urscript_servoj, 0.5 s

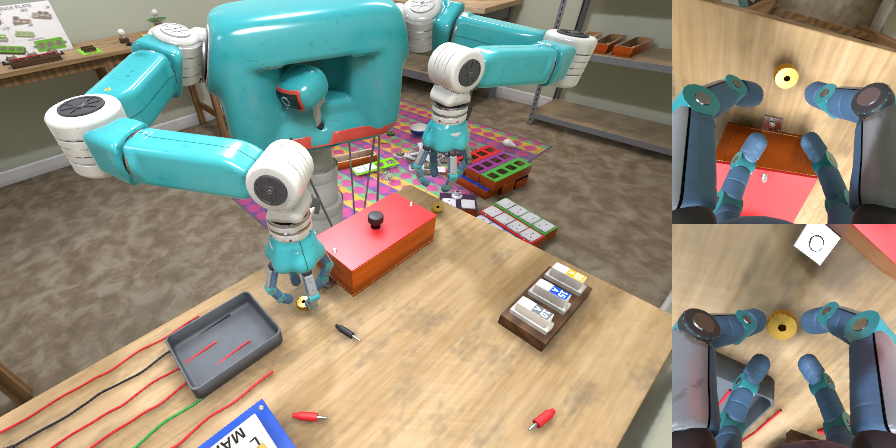R joints 79 41 -72 84 -94 86 -132, 518 -154 41, 0 1 -100, 98 19 0, 36, tips 0 -25 123, 25 0 122, 0 24 123, -24 0 122. L joints 70 52 -59 124 -94 98 165, 368 172 85, 0 0 -100, 16 99 0, 42, tips 0 28 123, 28 0 123, 0 -28 123, -27 0 123. Torso joints 376. Base. Camera 914 -197 481, -76 20 -62, 30 95 -6
servoj([1.3860, 0.7136, -1.2631, 1.4694, -1.6455, 1.4935, -2.3104]) # right
rq_move(182) # right
set_thumb([0.000, -0.025, 0.123]) # right
set_index([0.025, 0.000, 0.122]) # right
set_middle([0.000, 0.024, 0.123]) # right
set_ring([-0.024, 0.000, 0.122]) # right
servoj([1.2248, 0.9064, -1.0268, 2.1569, -1.6455, 1.7062, 2.8734]) # left
rq_move(170) # left
set_thumb([0.000, 0.028, 0.123]) # left
set_index([0.028, 0.000, 0.123]) # left
set_middle([0.000, -0.028, 0.123]) # left
set_ring([-0.027, 0.000, 0.123]) # left
set_torso([0.376])
set_base([0.000, 0.000, 0.0000])

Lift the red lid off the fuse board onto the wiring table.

servoj([1.4103, 0.7228, -1.2213, 1.4782, -1.6248, 1.5514, -1.1950]) # right
rq_move(179) # right
set_thumb([0.000, -0.025, 0.122]) # right
set_index([0.025, 0.000, 0.123]) # right
set_middle([0.000, 0.025, 0.123]) # right
set_ring([-0.025, 0.000, 0.123]) # right
servoj([1.4481, 0.5445, -1.0727, 1.7523, -1.6300, 1.7508, 2.7002]) # left
rq_move(166) # left
set_thumb([0.000, 0.029, 0.123]) # left
set_index([0.029, 0.000, 0.123]) # left
set_middle([0.000, -0.029, 0.123]) # left
set_ring([-0.029, 0.000, 0.123]) # left
set_base([0.000, 0.000, 0.0004])
